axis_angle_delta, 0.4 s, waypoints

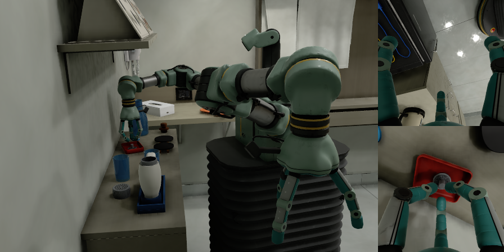R 481 -461 58, 0 0 -100, 6 100 0, 19, tips 0 -15 146, 14 8 146, -18 11 146. L 268 636 222, 0 0 -100, 0 -100 0, 142, tips 0 82 147, 71 -41 147, -71 -41 147. Base. Camera 579 1129 545, -22 -94 -27, -97 24 -4

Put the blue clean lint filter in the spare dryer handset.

right position: -1.1 -5.9 0.1; rotation: 0.00 0.00 -1.00 28.4; gripper: 3.7; thumb: 0.0 -1.1 0.0; index: 0.8 0.4 0.0; middle: -0.5 0.3 0.0
left position: 0.0 0.0 0.0; rotation: -0.95 0.30 -0.05 0.1
base: 0.0 0.0 0.0
